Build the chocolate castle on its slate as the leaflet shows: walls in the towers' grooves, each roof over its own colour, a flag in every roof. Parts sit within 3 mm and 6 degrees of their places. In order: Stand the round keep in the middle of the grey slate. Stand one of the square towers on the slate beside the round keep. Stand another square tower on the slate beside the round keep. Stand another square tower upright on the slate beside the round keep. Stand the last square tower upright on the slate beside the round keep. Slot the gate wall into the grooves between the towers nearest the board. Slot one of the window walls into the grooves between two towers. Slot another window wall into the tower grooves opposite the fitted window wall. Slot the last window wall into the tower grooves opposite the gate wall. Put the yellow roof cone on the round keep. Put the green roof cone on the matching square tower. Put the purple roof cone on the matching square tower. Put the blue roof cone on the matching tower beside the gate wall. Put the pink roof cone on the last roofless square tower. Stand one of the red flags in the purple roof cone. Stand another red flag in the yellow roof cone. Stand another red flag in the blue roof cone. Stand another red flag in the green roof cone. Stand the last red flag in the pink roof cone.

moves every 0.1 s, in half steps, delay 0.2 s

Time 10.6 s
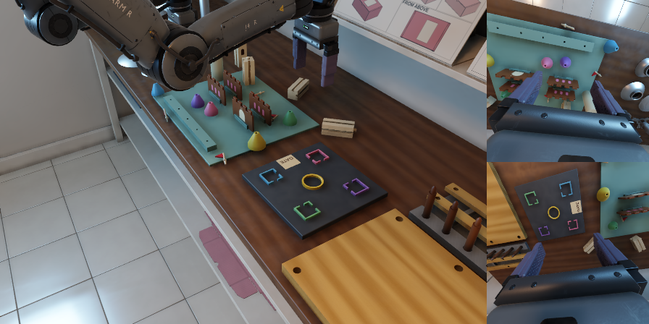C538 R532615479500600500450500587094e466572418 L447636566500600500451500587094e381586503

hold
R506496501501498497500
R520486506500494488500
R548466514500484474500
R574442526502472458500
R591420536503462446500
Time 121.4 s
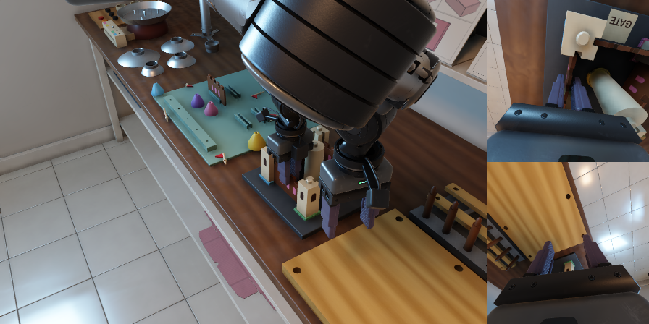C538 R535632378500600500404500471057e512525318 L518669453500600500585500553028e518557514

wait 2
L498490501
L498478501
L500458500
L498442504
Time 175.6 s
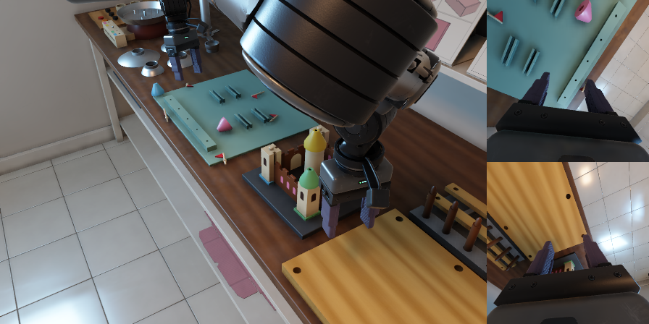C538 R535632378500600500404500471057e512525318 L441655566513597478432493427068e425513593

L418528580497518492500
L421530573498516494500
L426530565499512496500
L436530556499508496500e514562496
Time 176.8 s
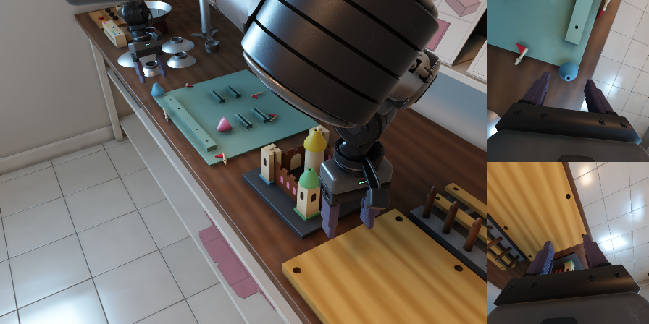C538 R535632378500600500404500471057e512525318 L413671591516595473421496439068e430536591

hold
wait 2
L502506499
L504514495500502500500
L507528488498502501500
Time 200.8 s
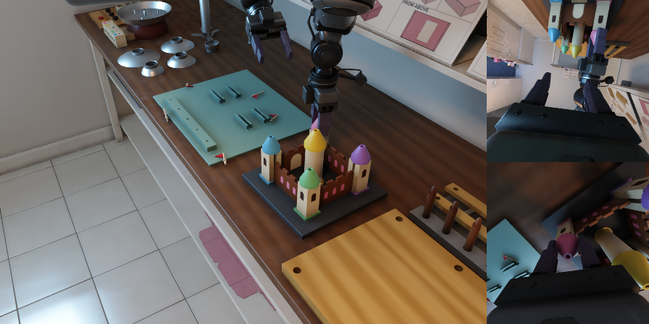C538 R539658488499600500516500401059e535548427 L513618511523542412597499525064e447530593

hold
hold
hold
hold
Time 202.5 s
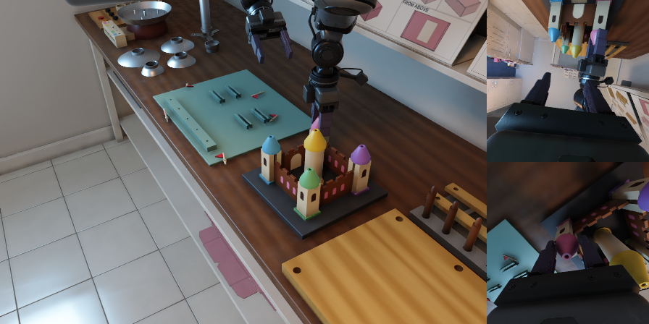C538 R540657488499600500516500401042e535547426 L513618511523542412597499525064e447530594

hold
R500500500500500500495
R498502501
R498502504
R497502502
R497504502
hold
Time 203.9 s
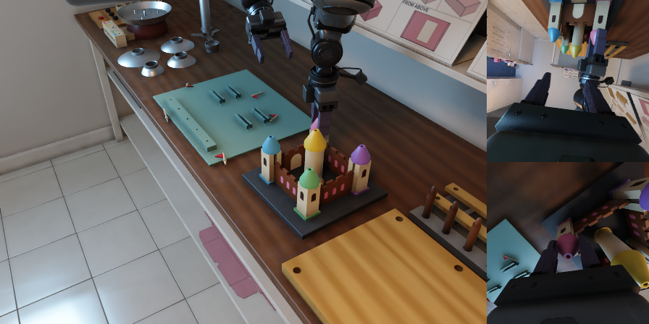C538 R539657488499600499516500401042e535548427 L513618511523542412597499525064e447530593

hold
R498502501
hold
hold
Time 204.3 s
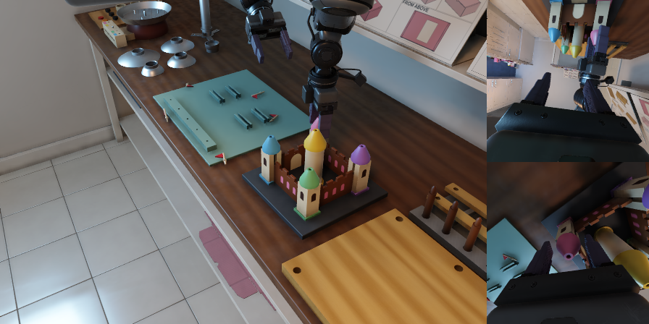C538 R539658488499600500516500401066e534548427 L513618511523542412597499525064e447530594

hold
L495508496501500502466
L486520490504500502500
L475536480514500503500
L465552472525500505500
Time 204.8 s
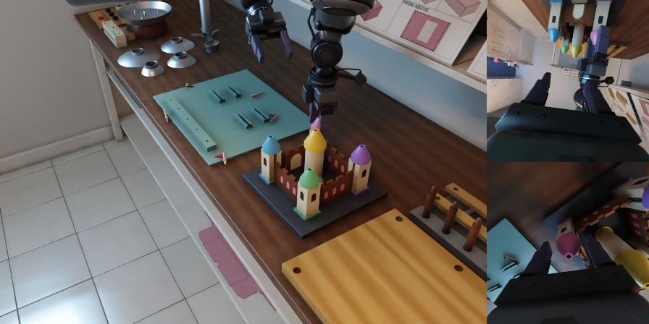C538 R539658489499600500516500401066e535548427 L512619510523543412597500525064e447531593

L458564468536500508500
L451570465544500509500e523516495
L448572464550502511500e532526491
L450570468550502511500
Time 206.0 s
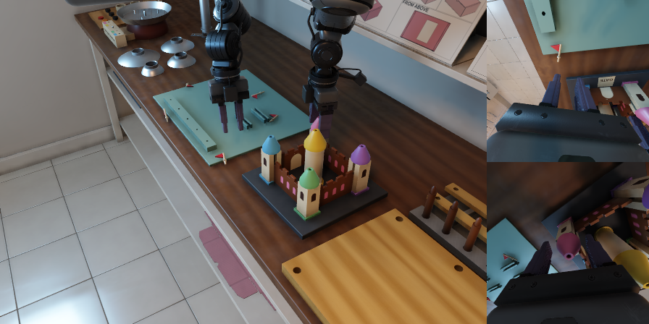C538 R539658488499600500516500401066e534548427 L480663489503599488598500521030e475564571

L484550494518500505500
L494540499
L498526504
L498514501
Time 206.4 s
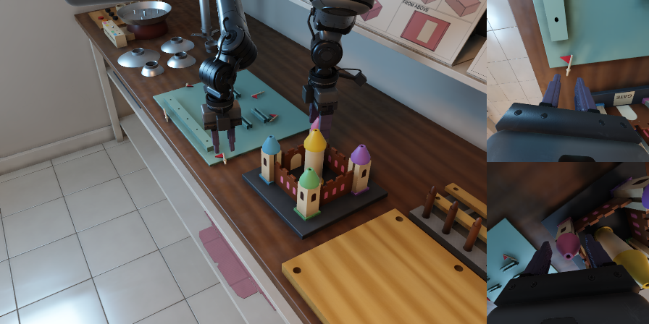C538 R539658488499600500516500401066e534548427 L477674487500600502598500521030e479574559

L499506498
L500502500
hold
hold
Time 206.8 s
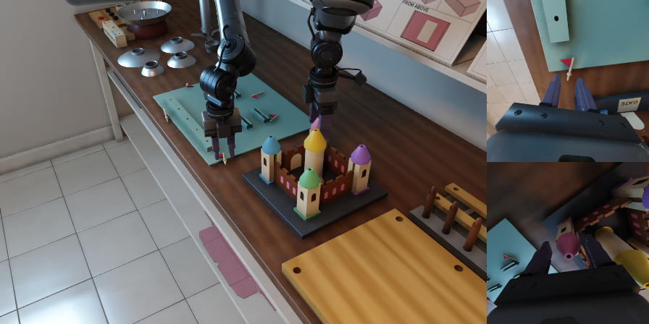C538 R539658488499600500516500401066e534548427 L477676488499600502598500521030e479574558

hold
L500492500504498502500
L502486499509494503500
L505486492519484507500
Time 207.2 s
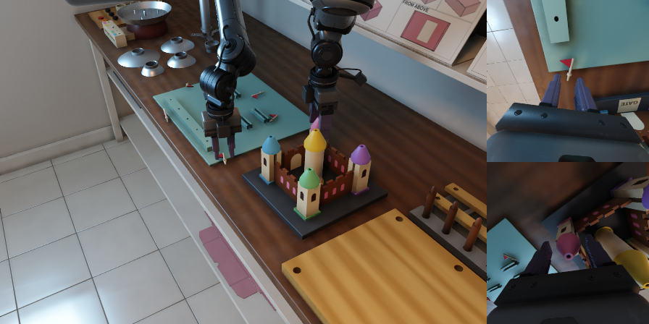C538 R539658489499600500516500401066e534548427 L477675488499600503598501521030e479574558

L505490490528476510500e523542414
L508502490529476508500e542530406
L508514497525482505500e543514419
L501520504517490504500e529504450
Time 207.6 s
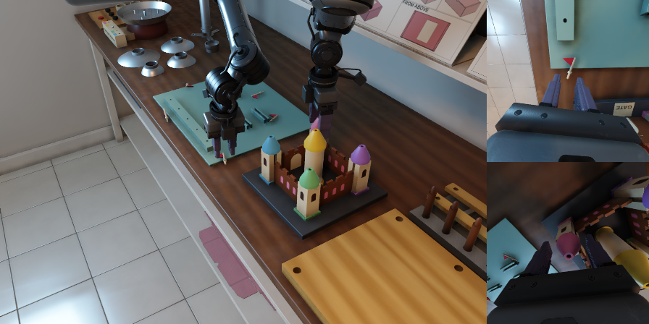C538 R539658488499600500516500401066e534548427 L478674486492598518594501535030e483581543

L499520506e515498479
L498528508e502500496
L497534509
L495528508
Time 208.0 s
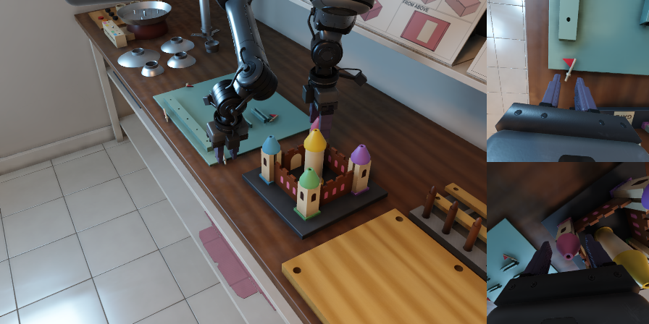C538 R539658489499600500516500401066e534548427 L478679487489596525592500540030e487581537

L498516504500500500477
hold
hold
L500500500
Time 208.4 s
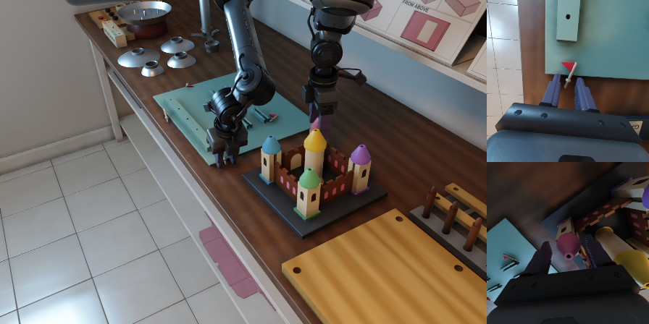C538 R539658488499600500516500401066e534548427 L477683488489596525592500540027e486582537

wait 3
L500500500500500500497
hold
hold
R500490500 L500488500
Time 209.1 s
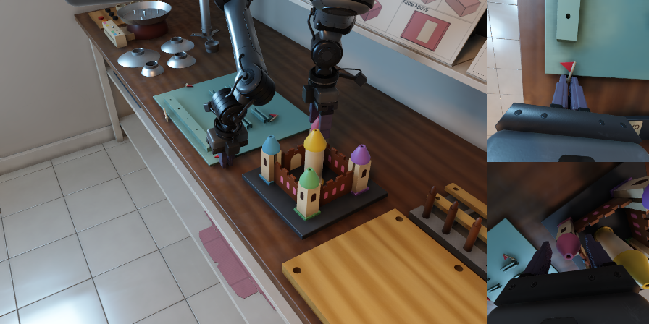C538 R539658488499600500516500401066e534548427 L477683488489596525592500540009e486582537

R500476500 L501474502
R502452499 L509460511493510500500
R503434501500504500460 L516452521486524497500
R501432509504528502460e524466482 L523452528478542493500
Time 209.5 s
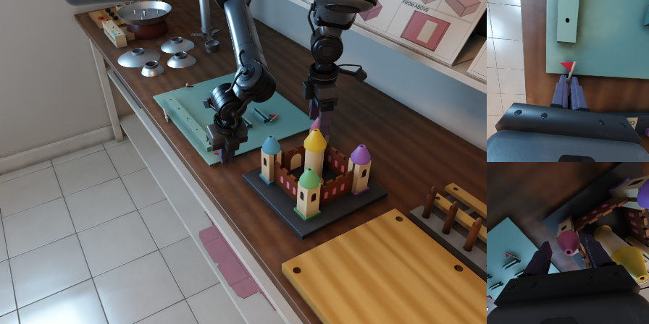C538 R539652488499600500516500401066e537545425 L478678489490597523593501537009e486580541

R495442515506554506460 L525456527469556489500
R493452519505572508500 L527460527470562486500e497412612
R492460524505580511500 L527462527472562482500e493406600
R492466524504582514466 L528462525474562479500
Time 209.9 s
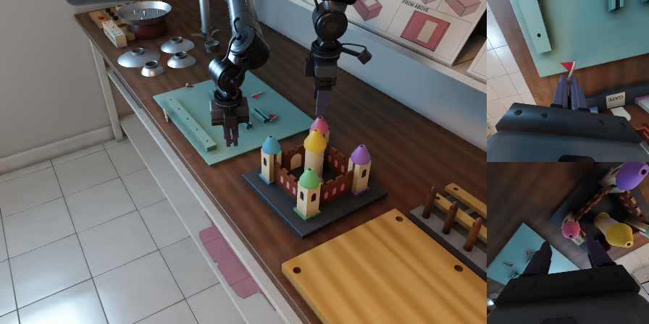C538 R538639491496600505480504402059e541540421 L483668495503600505600497499009e487566562

R491468527505582516500 L527462527475562476500
R492468529504584517500 L530462528476562470500
R492466532502586518500e502500499 L532460527478562466500e428440566
R489468531501586521500e503496501 L533458529481560460500e401456560
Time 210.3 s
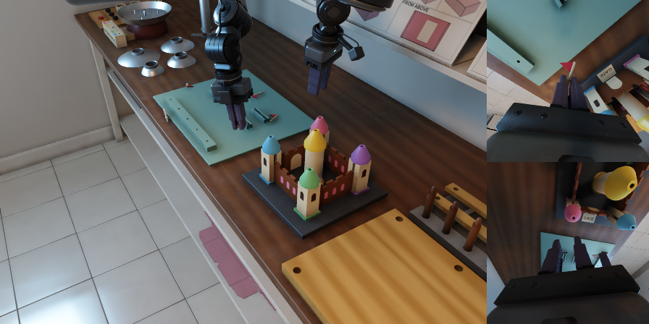C538 R537631497490599513425501433025e540544418 L489659501518597482587476457009e480548579

R490468533501586523500e503494501 L534460530483558456500e391464549
R487468532499586524500e499500503 L532460531488558453500e397468536
R491466534498584525500e495510503 L533460533489556450500e411470525
R490468533497584528500e496506505 L532460534491552449500e435470518
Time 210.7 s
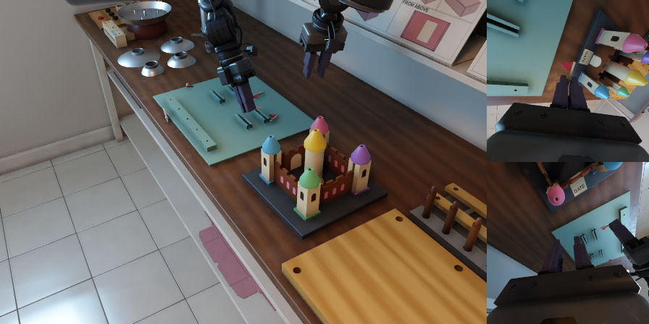C538 R535624504485597521401486493025e541543418 L496650507533585460548448430009e459539590

R490468533495584529500e498500504 L532460534493548445500
R490466533495582532500e494508506 L533458533495546441500
R490468533493580533500e497500507 L531458533497542440500
R491470530494570530500e500494507 L531460533498538439500
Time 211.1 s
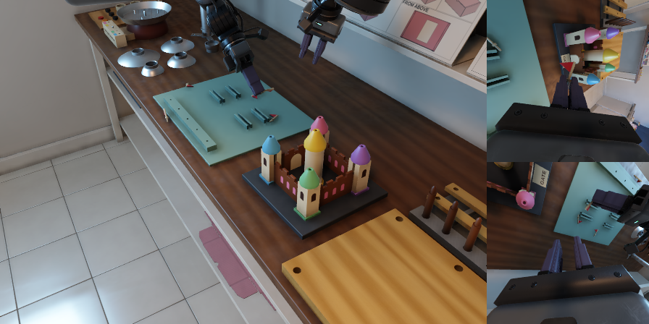C538 R532616512480593529422467553025e540545419 L503641514546566440495435424009e448533593

R495470525494554523500 L532460531499536436500
R496476519495534515500 L533458529500532433500
R495484515500516507500 L533458529500528433500
R497492507 L536458529502522437500
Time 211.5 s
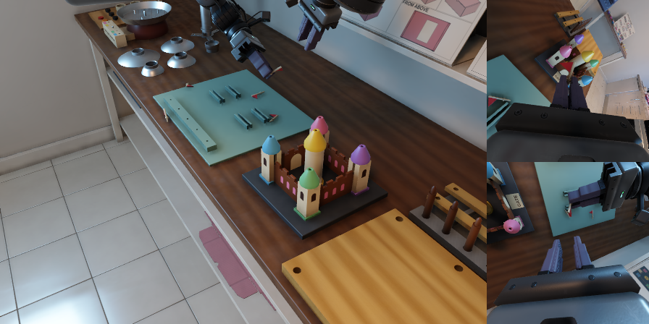C538 R531610517476591534457459580025e539544422 L511632521554541426446450433009e447532593

L538460525502516441500
R500498500500500500500 L541468512501510454500
R500500500 L543480496500506474500
L537490483500502488500
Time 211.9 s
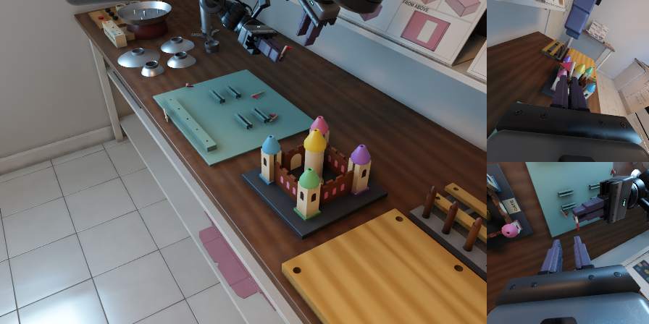C538 R530609518476591535459458581025e539544422 L519623526556519419422480441009e450537592

L528500477
L516504480
L510502486
hold
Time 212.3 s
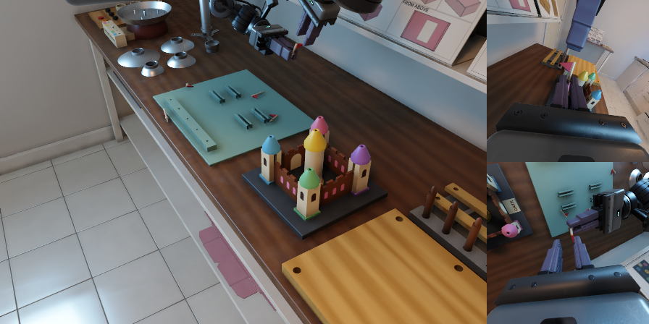C538 R530609518476591535459458581025e539544422 L525623522556516419420485442009e454540590

L501500497
hold
hold
hold
R499504503500498500500
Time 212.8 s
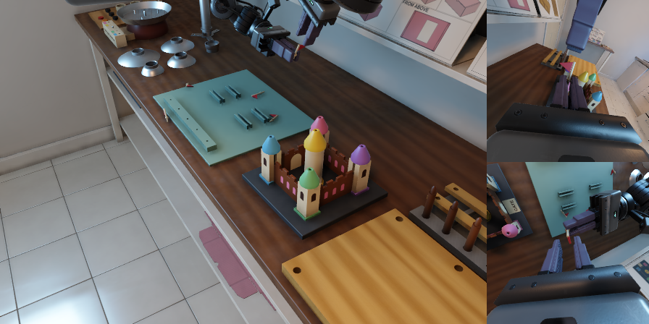C538 R530609518476591535459458581025e539544422 L525623521556516419420484442009e455540590

R497512507500496500500
R494522513501494502500
R493530514501492502500
R492530513
R492526510
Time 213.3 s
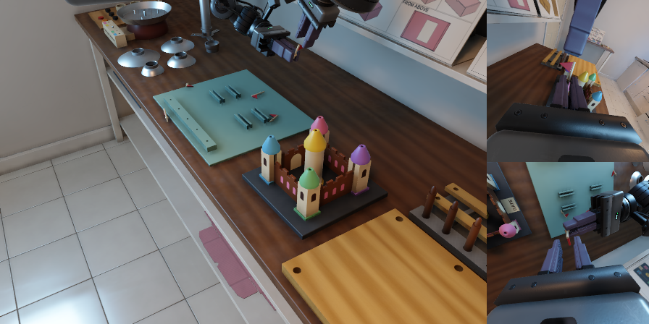C538 R529613521474590534456457579025e537545425 L525623521556516419420484442009e455540590

R495516508
R498508504
R500504500
hold
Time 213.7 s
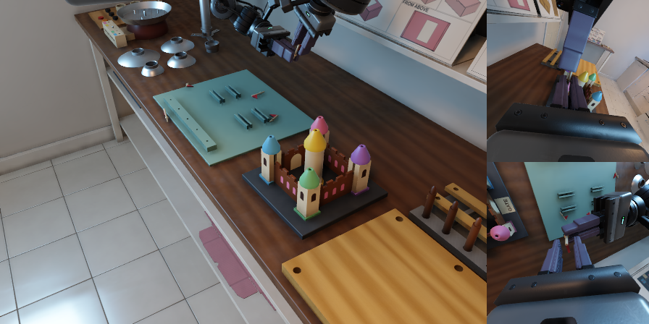C538 R528617522474590534456457579025e535546427 L525623521556516419420484442009e455540590

R500500500502500499475
hold
R500500500500500500500
hold
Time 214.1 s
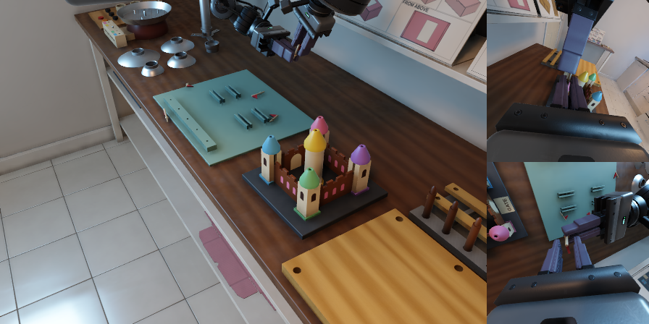C538 R528618522474590535455457579025e536547426 L525623521556516419420484442009e455540590

hold
hold
hold
hold
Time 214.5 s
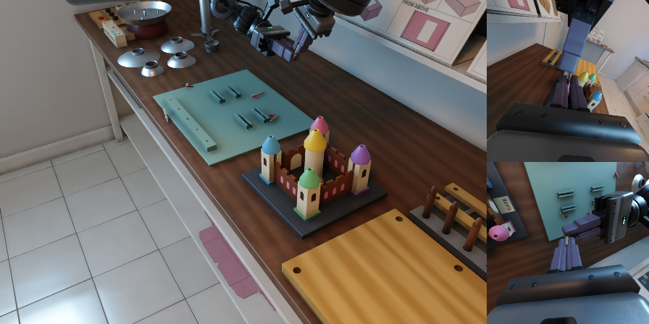C538 R528618522474590534455457579004e535546427 L525622521556516419420484442009e454540590

L500500500500500500522
hold
hold
hold
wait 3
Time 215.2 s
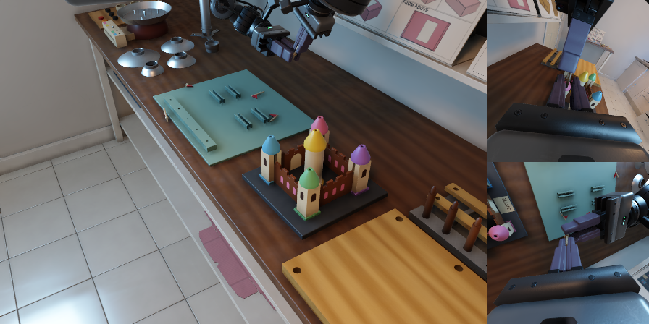C538 R528617522474590535455457579004e535546427 L525622521556516419420484442030e454540590

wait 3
R502492496 L495500508
R506480491 L489498519
R514460481500498500500 L477502539502498506500
R521446470501492497500e526472471 L468508554504496514500
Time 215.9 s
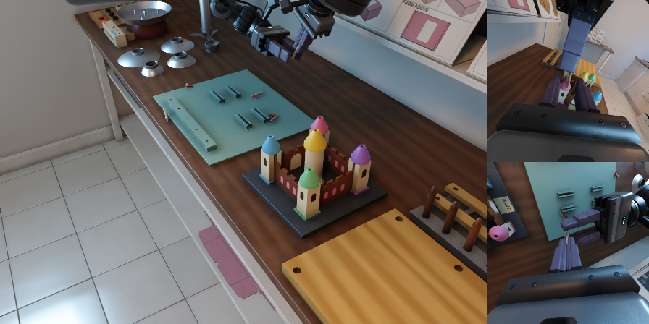C538 R529615521474590535455457579004e536546426 L524622523556516419420484442031e453539591

R527460454504472488500e538454459 L469524563508492531500
R527486442507448478500e534456454 L475538564513486546500
R528502437509432470500e527466456 L477546563515482552500
R525510439510422467500e522470460 L475548561516478554500
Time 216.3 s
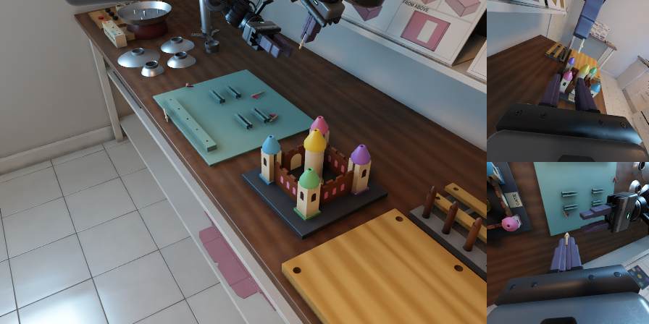C538 R534608512476591532436460565004e543538417 L518627536556533424429471435031e446531593

R525514439508418468500 L477552560518474553500
R523516440506418470500 L480552561519472552500
R524518441506418472500 L483552561520470549500
R525520443504418473500 L482552560521468546500
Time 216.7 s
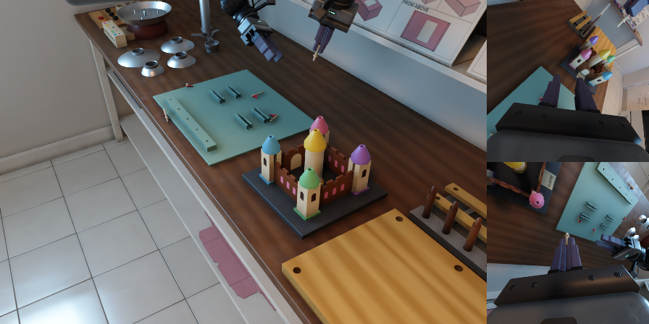C538 R539610500480594526405474520004e548532409 L513637548551560438454458422031e442525594

R524522441502418475500 L482554560522464545500
R522524443504416476500e510470475 L481556558525462541500
R522524443502416477500e509468477 L482556557525460539500e532510498
R522526443500416478500e506474480 L483556559527458537500
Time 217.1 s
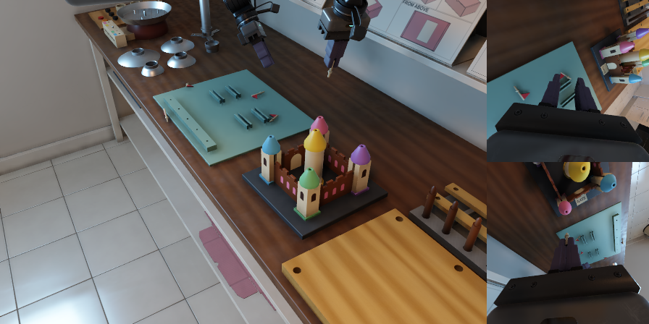C538 R544615487485597518409494459004e550526403 L509649562538584461491461408031e444525594

R523526444500416481500e505474482 L485554558529458534500
R523528447499414484500e504476488 L483556551529458529500
R520530446497414485500e502488484 L488556544525464524500
R522530445497414485500e502488484 L492552536521472517500
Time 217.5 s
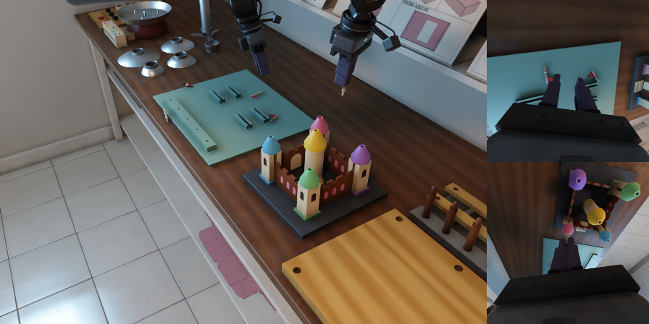C538 R549620475491599511453506412004e551520400 L505661574522597489529483406031e453530593

R521532448496414486500 L496548524514482510500
R521534451494418487500 L498542511506492506500
R517536456495428492500 L502528506
R515538461494442494500 L503516501
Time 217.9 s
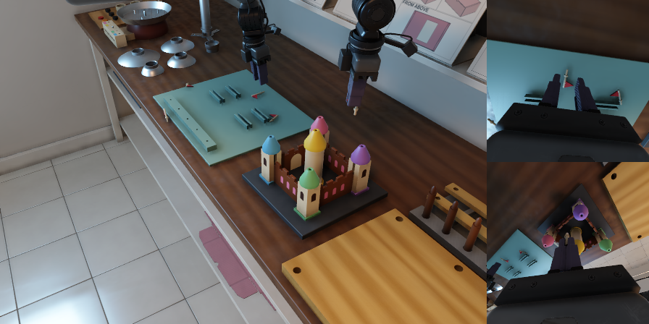C538 R554627463496600504517505402004e552518398 L503672581511599505547499412031e463537590

R511540473495464496500
R505540485499482498500
R503530493 L500500500
R501516497
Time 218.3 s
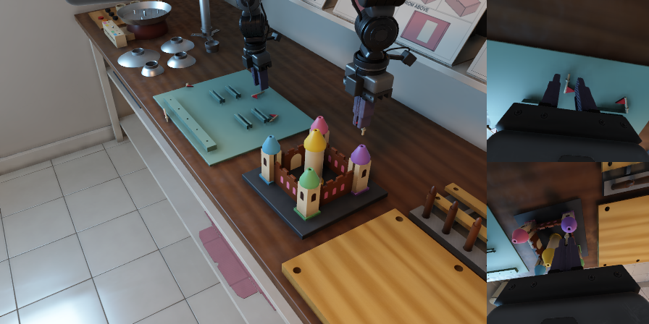C538 R557637455500600500552500415004e551520399 L504675582511599505547500412031e464539589

R501506502
R500502500
hold
hold
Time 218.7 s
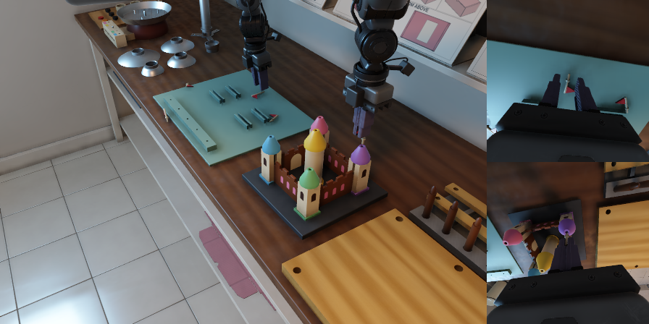C538 R557640455500600500553500415004e551521399 L504675582511599505547500412031e464539589

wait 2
R500502500
R500508500e499516498
R498514501e498526497
R498518501e497528499
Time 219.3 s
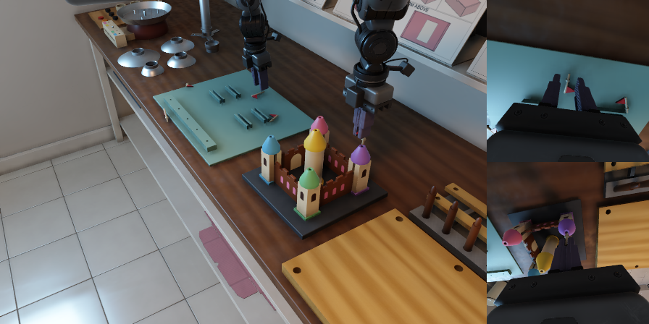C538 R557641455500600500553500415004e551523399 L504675582511599505547500412031e464539589

R500520500e497524499
R500516500e497518499
R500510500
R502506499
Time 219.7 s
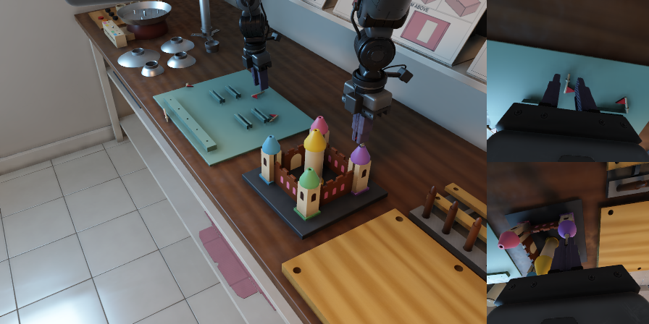C538 R557644455500600500553500415004e550528398 L504675582511599505547500412031e464539589

hold
hold
R499504498498500501523
hold
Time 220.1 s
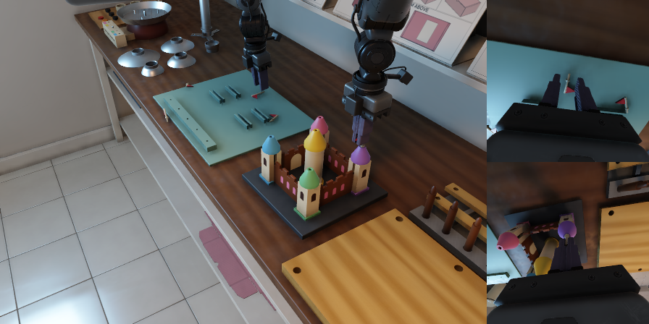C538 R557644455500600500553500415004e550528398 L504675582511599505547500412031e464539589

hold
hold
hold
hold
